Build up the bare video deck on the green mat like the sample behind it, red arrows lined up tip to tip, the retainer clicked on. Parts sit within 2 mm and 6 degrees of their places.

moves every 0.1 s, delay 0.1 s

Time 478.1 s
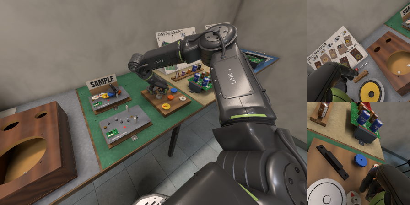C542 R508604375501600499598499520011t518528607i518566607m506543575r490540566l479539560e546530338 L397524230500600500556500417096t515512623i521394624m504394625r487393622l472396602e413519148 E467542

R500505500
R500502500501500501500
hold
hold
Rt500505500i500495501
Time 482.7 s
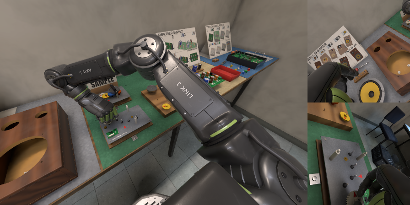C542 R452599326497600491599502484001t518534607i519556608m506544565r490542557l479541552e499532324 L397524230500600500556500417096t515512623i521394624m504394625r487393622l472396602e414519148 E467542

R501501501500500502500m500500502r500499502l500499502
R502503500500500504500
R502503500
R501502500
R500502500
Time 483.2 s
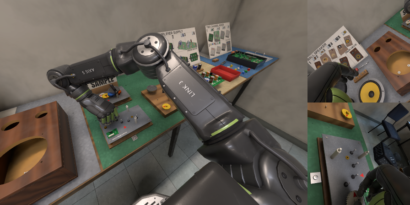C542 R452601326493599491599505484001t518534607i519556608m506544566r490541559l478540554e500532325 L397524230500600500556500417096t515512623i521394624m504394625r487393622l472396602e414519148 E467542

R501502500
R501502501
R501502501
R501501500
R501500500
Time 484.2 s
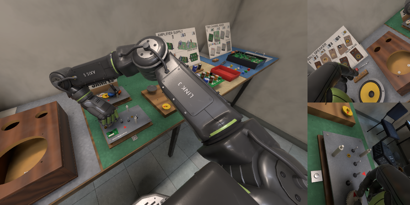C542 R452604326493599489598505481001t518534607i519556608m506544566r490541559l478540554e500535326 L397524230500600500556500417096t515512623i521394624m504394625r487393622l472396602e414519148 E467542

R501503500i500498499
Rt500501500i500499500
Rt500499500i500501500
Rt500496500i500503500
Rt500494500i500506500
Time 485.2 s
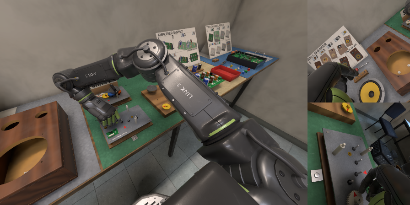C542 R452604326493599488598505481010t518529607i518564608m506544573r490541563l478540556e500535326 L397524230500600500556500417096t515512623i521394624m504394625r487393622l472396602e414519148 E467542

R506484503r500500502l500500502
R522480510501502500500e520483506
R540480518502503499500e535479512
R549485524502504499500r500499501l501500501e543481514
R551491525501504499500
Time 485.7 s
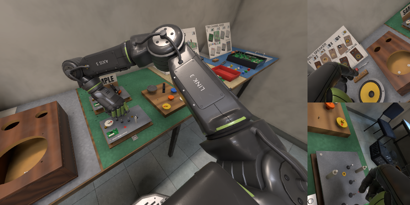C542 R467595334493599491597504477012t518528606i517565608m506543574r490541565l478540558e515527331 L397524230500600500556500417096t515512623i521394624m504394625r487393622l472396602e414519148 E467542

R550494525501504498500l500499501
R550496525502504498500l500499501
R551497525502503498500
R552499525502503498500e541496504
R551500525502504498500
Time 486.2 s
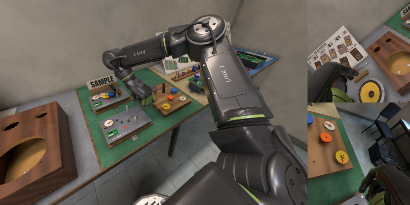C542 R495594348495600494595503470012t518528606i517565608m506543574r490540566l478539560e539524335 L397524230500600500556500417096t515512623i521394624m504394625r487393622l472396602e413520148 E467542

R551500525502504498500
R551501525502504498500
R550502525502504498500
R550503525502503497500e533505496
R549504524502503497500e529505495
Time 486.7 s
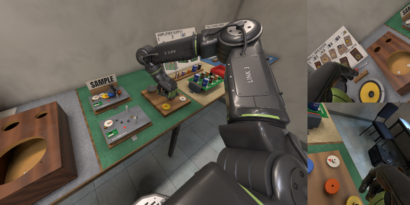C542 R523595361498600498593501464012t518528606i517565608m506543574r490540566l478539560e560527335 L397524230500600500556500417096t515512623i521394624m504394625r487393622l472396602e413520148 E467542

R544505522502504498500e526508496
R538506519e521508497
R526507513501502499500
R514506507
R505503503
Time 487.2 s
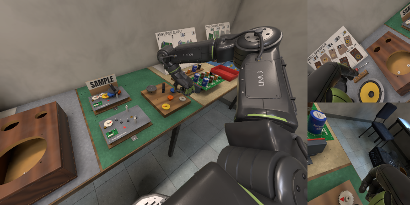C542 R540598370500600499591500459012t518528606i517565608m506543574r490540566l478539560e570530333 L397524230500600500556500417096t515512623i521394624m504394625r487393622l472396602e413519148 E467542

R501501501501500499500
hold
hold
hold
hold
R500506501
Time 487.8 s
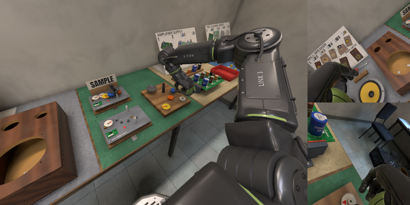C542 R541599370501600500591500459012t518528606i517565608m506543574r490540566l478539560e571530334 L397524230500600500556500417096t515512623i521394624m504394625r487393622l472396602e413519148 E467542

R500513501
R500515501
R500513500e502513504
R501509500
R501506500
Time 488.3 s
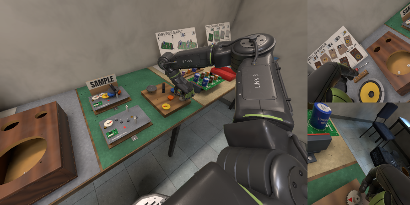C542 R541606370501600500591499459012t518528606i517565608m506543574r490540566l478539560e571535335 L397524230500600500556500417096t515512623i521394624m504394625r487393622l472396602e413519148 E467542

hold
hold
Rt500505500i501495500
hold
Ri501494500
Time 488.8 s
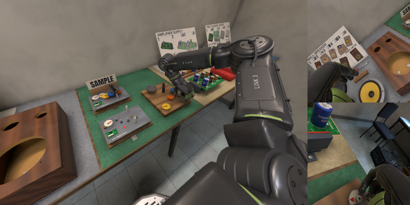C542 R541606371501600500591499459007t518531607i518562608m506543574r490540566l478539560e571535335 L397524230500600500556500417096t515512623i521394624m504394625r487393622l472396602e413519148 E467542

Rt500502500i501494500
Rt500502500i500496500
Rt500502500
Rt500503500i500500499
Rt500499499i500498499
Rt500501498i501495498m500500499r500500499l500500499
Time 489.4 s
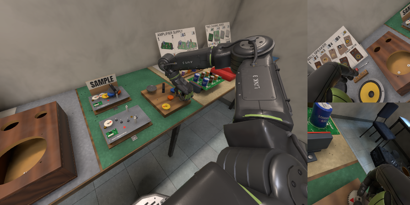C542 R541606371501600500591500459001t518534607i518558608m506543574r490540566l478539560e571535335 L397524230500600500556500417096t515512623i521394624m504394625r487393622l472396602e413519148 E467542

Rt500504497i501493497m500500497r500500497l501500497
hold
Rt501505498i502493496m500500497r500500497l501501497
Rt501505498m500500497r500500497l501500498
R499497501i501492496m500500497l500500498
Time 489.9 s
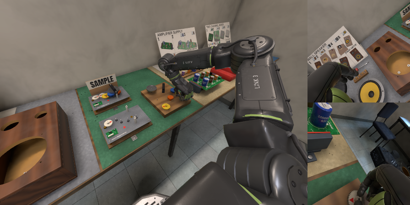C542 R541606370501600500591500459000t518535605i519557608m507543570r490540562l479540556e571535335 L397524230500600500556500417096t515512623i521394624m504394625r487393622l472396602e413519148 E467542

R499493501m500500497r500500497l500500498
R499486501
R499481500m500500497r500501497l500501498
R500486500
Rt500506497m500500497l500501498
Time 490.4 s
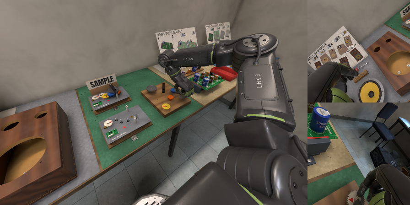C542 R541600371500600500591500459001t518534606i518556608m507544566r491541558l479540553e572533334 L397524230500600500556500417096t515512623i521394624m504394625r487393622l472396602e413519148 E467542

Rm500501498r499501499
R500500500
hold
Rm500501499r500501499l500501499
R497497499500498500500
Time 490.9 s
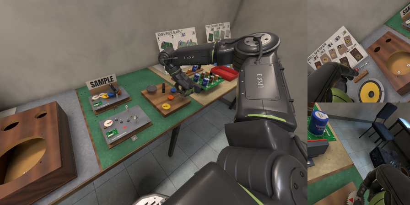C542 R541600371501600500591500459001t518534606i518556609m507545563r490542557l478541551e572533334 L397524230500600500556500417096t515512623i521394624m504394625r487393622l472396602e413519148 E467542

R493494497500495500500
R484491493500488501500
R472489487501479501500
R465488484501473501500
R464490483501472501500
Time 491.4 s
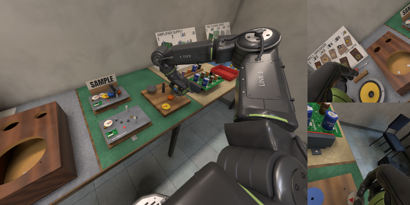C542 R530595365499600501599501488001t518534606i518556609m507545563r490542556l478542551e568529334 L397524230500600500556500417096t515512623i521394624m504394625r487393622l472396602e413519148 E467542

R464492483500472502500e486487499
R464493484500472502500e485487499
R464494484500472502500e485490499
R464495484500471502500e486492499
R465495484500472503500e486492499
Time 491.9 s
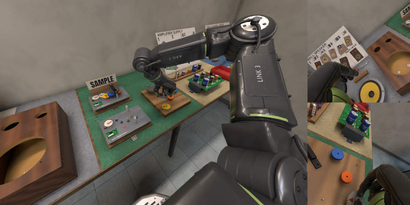C542 R509592356496600500591504542001t518534606i518556609m507545563r490542556l478542551e560523334 L397524230500600500556500417096t515512623i521394624m504394625r487393622l472396602e413519148 E467542

R464496484500472503500
R464497484499472502500
R464498485499472502500
R464498485499472502500
R464499484499472502500
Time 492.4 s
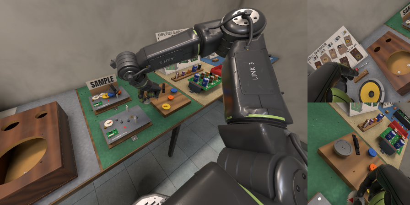C542 R489591347493600496556507582001t518534606i518556609m507545563r490542556l478542551e551521334 L397524230500600500556500417096t515512623i521394624m504394625r487393622l472396602e413519148 E467542

R464500484499472502500e486498500
R464501485499472503500e486499500
R464503485498472502500e486502501
R464506485498472502500e485505503
R466509486498474502500e485507504
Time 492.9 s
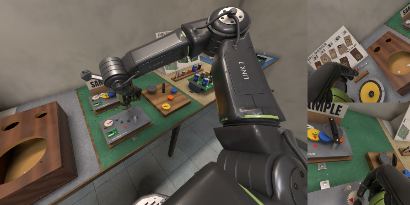C542 R469592338495599489505511599001t518534606i518556609m507545563r490542556l478542551e542521334 L397524230500600500556500417096t515512623i521394624m504394625r487393622l472396602e414519148 E467542

R471513488498477501500
R479515491499483501500
R489514496500491501500
R496510499500497501500
R500505500
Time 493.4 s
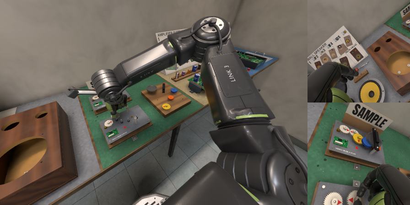C542 R459599333497599487478513597001t518534606i518556609m507545563r490542556l478542551e536525336 L397524230500600500556500417096t515512623i521394624m504394625r487393622l472396602e414520148 E467542

hold
hold
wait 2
R502501500500499502500
R503503499500498503500
R502504500500499502500
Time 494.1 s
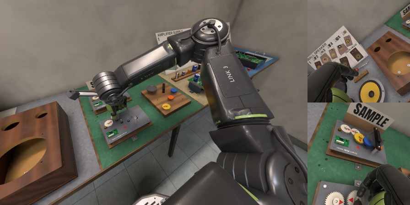C542 R459600333496599487477512597001t518534606i518556609m507545563r490542556l478542551e538526337 L397524230500600500556500417096t515512623i521394624m504394625r487393622l472396602e414520148 E467542

R501503501
R501502501
R501502500
R501503500
hold
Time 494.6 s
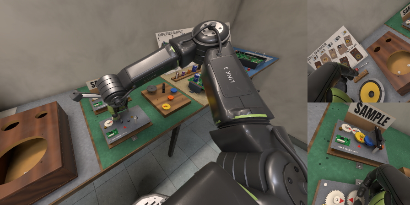C542 R459602333494599487477512597001t518534606i518556609m507545563r490542556l478542551e538527337 L397524230500600500556500417096t515512623i521394624m504394625r487393622l472396602e413520148 E467542

R501504500500500500500
hold
R501503500
hold
R501500501501500500500
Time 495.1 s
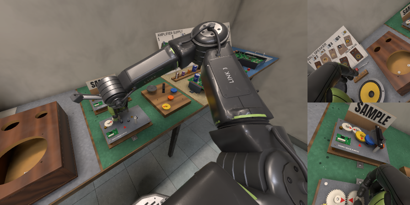C542 R459603333494599487477511597001t518534606i518556609m507545563r490542556l478542551e538527337 L397524230500600500556500417096t515512623i521394624m504394625r487393622l472396602e414520148 E467542

R501502500504502500500
R501505500507504499500
R500505500506503499500
R500503501t499504498i501495497r500501500
R501502501t500501499i501498499r500501500
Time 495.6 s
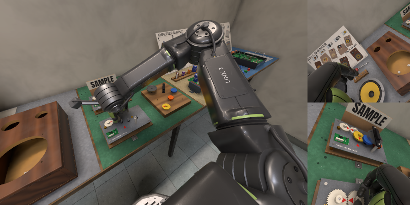C542 R459605333495600495481504598001t518534606i518556609m507545563r490542556l478542551e533527337 L397524230500600500556500417096t515512623i521394624m504394625r487393622l472396602e414520148 E467542

Rt500499500i500501500r500499500
Rt500496501i499503500r500499500
Rt500494502i499506500
Rt500493500i499508499m500499505r500499504l500498504
Rt500498499i500505499m500498507l500499503
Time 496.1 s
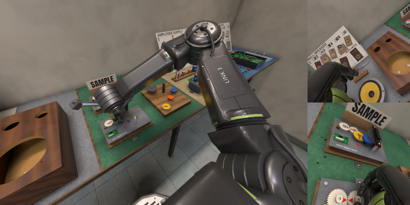C542 R459605333495600495481504598008t518529607i518560609m507545563r490542556l478542551e533527336 L397524230500600500556500417096t515512623i521394624m504394625r487393622l472396602e414519148 E467542

Rt500501499m500498507r500499507l501498505
R501498500m500500506
R501494500m500500504r500499504l500500502
R501489500m500500503r500500502l500500502
R501484501r500500502
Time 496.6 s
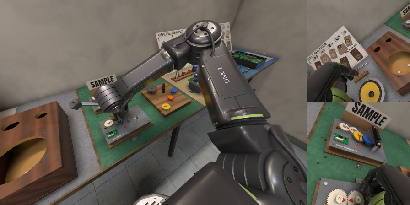C542 R459604333495600495480504598009t518529606i518564608m507543573r490540564l478540556e534526336 L397524230500600500556500417096t515512623i521394624m504394625r487393622l472396602e414520148 E467542

R501481501l500500502
R501484501l500500502
R501489501
hold
R500499500
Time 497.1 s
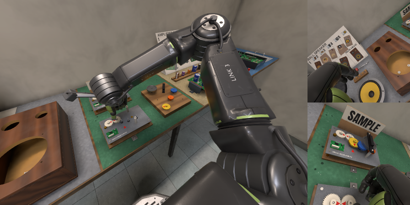C542 R459596333495600495481504598009t518529606i518564608m507543574r490540566l478540559e536523335 L397524230500600500556500417096t515512623i521394624m504394625r487393622l472396602e413520148 E467542

hold
hold
hold
Rt500498504i499504506m499500505
Rt500487514i499517515m499504521
Rt500472518i502531517m498525543
